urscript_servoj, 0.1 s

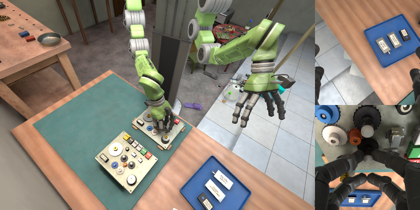R joints -33 17 37 54 49 -107 -92, 540 183 899, 13 40 -91, -95 31 0, 8, tips 18 -11 147, 18 13 146, -18 6 144, -18 -9 145. L joints 31 -17 83 73 42 -125 135, 509 469 1120, 53 36 -77, 56 -83 0, 126, tips 18 74 147, 18 -74 147, -18 -74 147, -18 74 147. Torso joints 712. Base. Camera 886 219 1518, -58 -16 -80, -35 93 8
servoj([-0.5821, 0.2984, 0.6438, 0.9455, 0.8569, -1.8636, -1.6133]) # right
rq_move(239) # right
set_thumb([0.018, -0.011, 0.147]) # right
set_index([0.018, 0.013, 0.146]) # right
set_middle([-0.018, 0.006, 0.144]) # right
set_ring([-0.018, -0.009, 0.145]) # right
servoj([0.5493, -0.2937, 1.4567, 1.2826, 0.7278, -2.1731, 2.3646]) # left
rq_move(0) # left
set_thumb([0.018, 0.074, 0.147]) # left
set_index([0.018, -0.074, 0.147]) # left
set_middle([-0.018, -0.074, 0.147]) # left
set_ring([-0.018, 0.074, 0.147]) # left
set_torso([0.712])
set_base([0.000, 0.000, 0.0000])

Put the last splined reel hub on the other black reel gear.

servoj([-0.5815, 0.2933, 0.6416, 0.9487, 0.8543, -1.8579, -1.6170]) # right
rq_move(255) # right
set_thumb([0.018, -0.007, 0.145]) # right
set_index([0.018, 0.009, 0.144]) # right
set_middle([-0.018, 0.005, 0.144]) # right
set_ring([-0.018, -0.008, 0.144]) # right
set_base([0.000, 0.000, -0.0004])
